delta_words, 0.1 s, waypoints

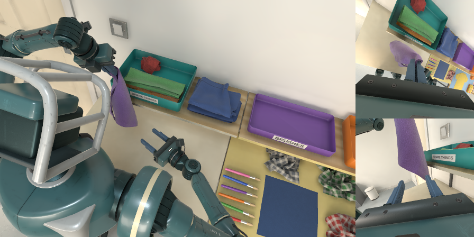R -53 831 533, -76 1 65, 64 -2 76, 55. L -176 582 622, 35 88 31, 94 -32 -14, 3. Base. Camera 1167, 5 80 60, 100 -7 0

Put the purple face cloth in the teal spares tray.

R left 15 down 10 away 5 tipaway 6 cw 3 tipleft 6 close 3 L right 6 up 2 ccw 4 open 1 B500500500
